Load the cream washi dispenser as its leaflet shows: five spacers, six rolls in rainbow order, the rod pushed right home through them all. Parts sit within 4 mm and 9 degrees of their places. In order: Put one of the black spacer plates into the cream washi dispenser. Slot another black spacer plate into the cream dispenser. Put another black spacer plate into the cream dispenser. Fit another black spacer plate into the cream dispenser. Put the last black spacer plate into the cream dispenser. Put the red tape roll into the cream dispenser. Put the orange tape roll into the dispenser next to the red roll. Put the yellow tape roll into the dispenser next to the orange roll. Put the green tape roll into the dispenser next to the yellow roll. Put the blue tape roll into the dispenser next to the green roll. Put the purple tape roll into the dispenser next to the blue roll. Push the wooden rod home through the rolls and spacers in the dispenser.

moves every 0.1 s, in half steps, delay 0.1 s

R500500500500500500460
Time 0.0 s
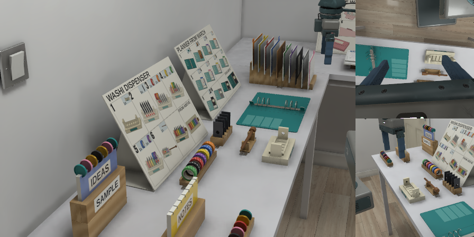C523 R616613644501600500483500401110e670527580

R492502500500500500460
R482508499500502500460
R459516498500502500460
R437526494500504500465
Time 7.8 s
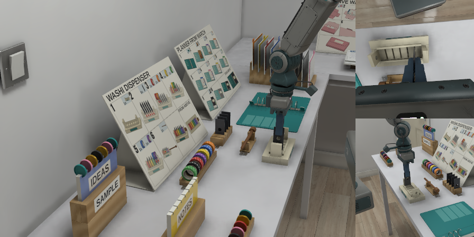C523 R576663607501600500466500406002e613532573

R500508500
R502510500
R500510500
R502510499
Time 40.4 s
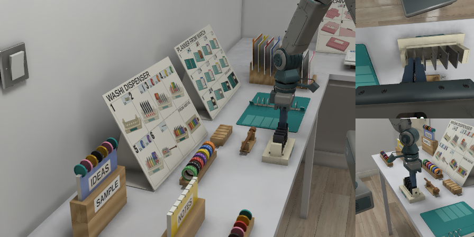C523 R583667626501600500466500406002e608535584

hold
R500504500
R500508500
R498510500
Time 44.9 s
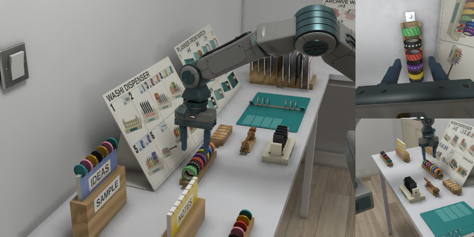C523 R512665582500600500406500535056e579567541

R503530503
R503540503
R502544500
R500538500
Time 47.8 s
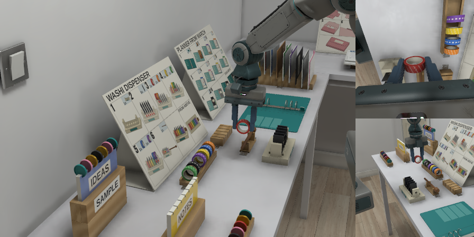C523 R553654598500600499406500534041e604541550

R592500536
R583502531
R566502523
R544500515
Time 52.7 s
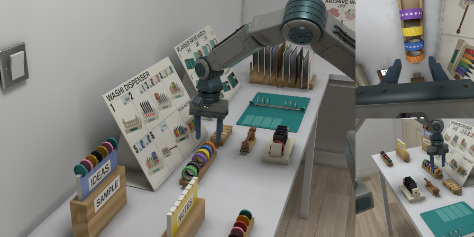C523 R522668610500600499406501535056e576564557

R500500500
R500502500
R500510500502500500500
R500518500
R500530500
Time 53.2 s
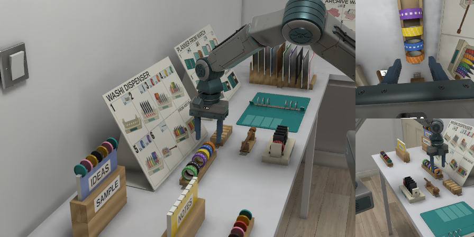C523 R522670610500600500406500535056e575565557

R500538500
R500536500
R500526500
hold
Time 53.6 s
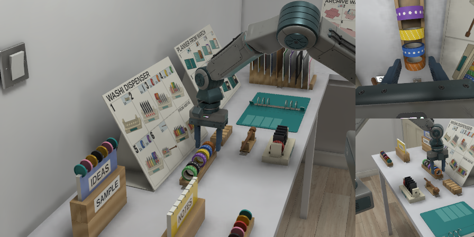C523 R522677609500600500406500535056e573568558

R500504500
R500500500
R500500500500500500460
R500500500500500500460
R500500500500500500460
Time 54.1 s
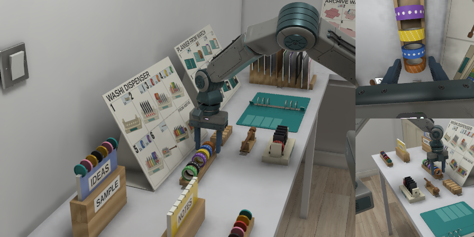C523 R522678609500600500406500535041e572568558

R500500500500500500490
R500494500500500500490
R502484500500500500490
R502464500e511488490
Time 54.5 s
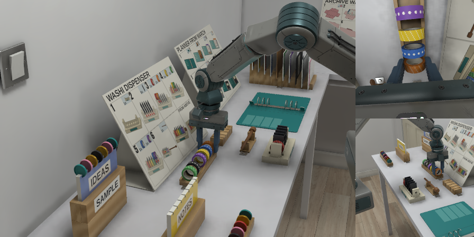C523 R522677609500600500406500535041e573567558

R500444500
R504424499
R512410501
R534418503
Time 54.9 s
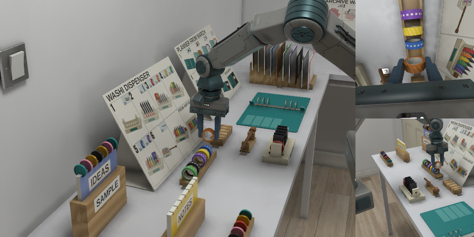C523 R523662610500600500406500535041e579560556

R565444502500498498500
R590472504
R600490505
R604498504e554454499
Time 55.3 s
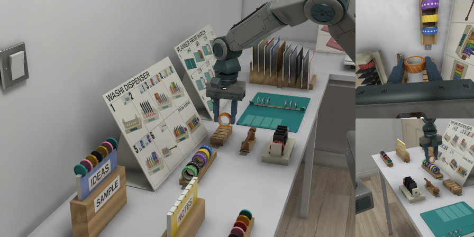C523 R540654610500600500406500534041e591548555

R604502504e553458501
R602502503e556460508
R602502503e559460513
R598502504498500500500e556464516
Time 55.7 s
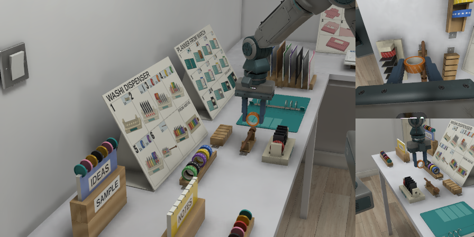C523 R562654611500600500406500534041e603539557

R586502503
R567502503
R545500501
R525500500
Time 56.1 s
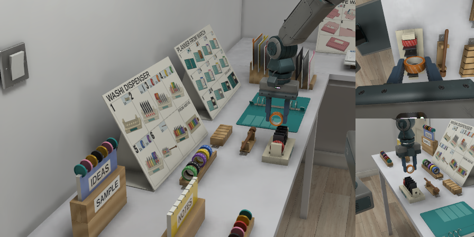C523 R577654612500600500406500534041e612534560

hold
hold
hold
hold
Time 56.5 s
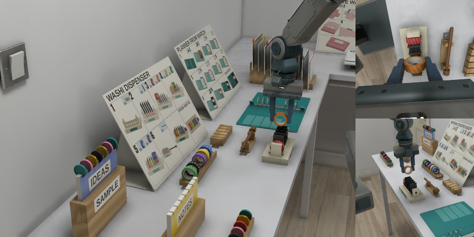C523 R578654612500600500406500534041e613534560

R497504495
R496510491
R495522488
R495528488
R498526493
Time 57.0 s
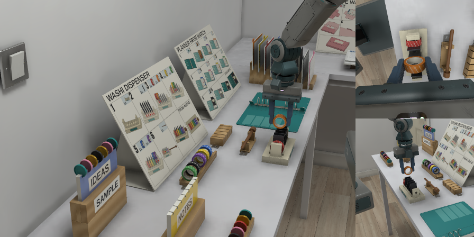C523 R577657610500600500406500534041e610535560

R500520498
R500516500
R500514500
hold
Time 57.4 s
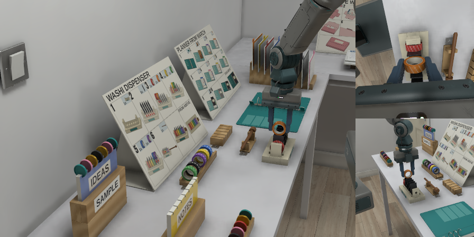C523 R576662609500600499406500534041e607537561

hold
hold
R500512500
R500524500
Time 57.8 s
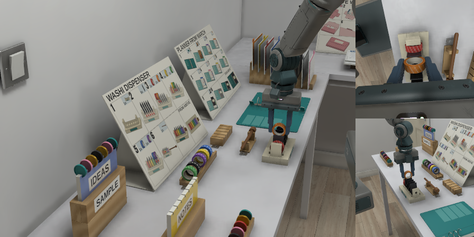C523 R577662609500600500406500534041e606537561

R500542500
R500550502
R500546502
R500532500
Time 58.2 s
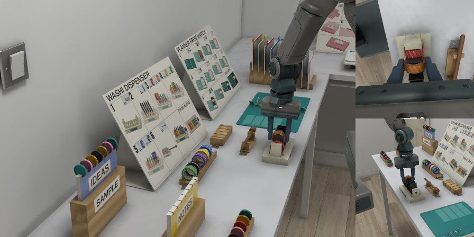C523 R576671610500600499406501534041e598541564

R502518499
R502508500500498500511
hold
hold
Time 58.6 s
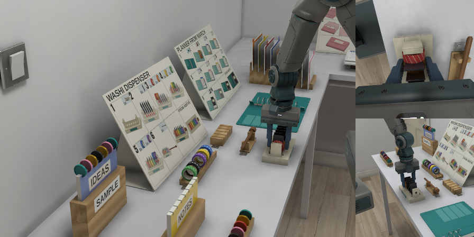C523 R577675610500600499406500533052e596542566

hold
hold
R500488500
R500472500
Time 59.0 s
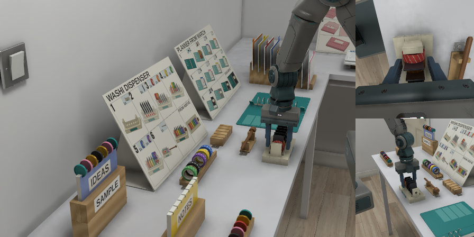C523 R577674610500600499406501533052e597542566

R500448498
R495432497500502500504
R469436492e535486461
R437452486
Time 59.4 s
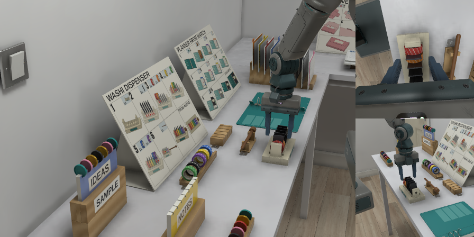C523 R574662609500600499406500534056e606537560

R408476481
R394492479
R390500476
R390500476
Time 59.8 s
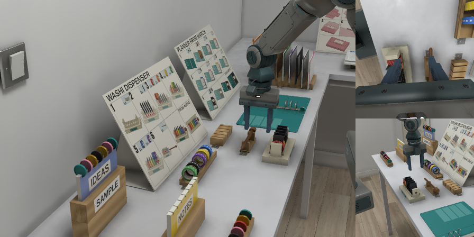C523 R554659604501600500406501534056e598544553

R390498476
R389500476
R389502474e449554483
R396508478
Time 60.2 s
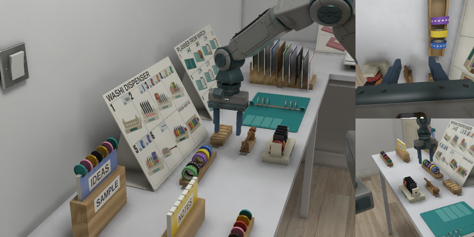C523 R531659599501600500406501534056e586554549

R418526481
R443544488500502502500
R470544495
R488534499
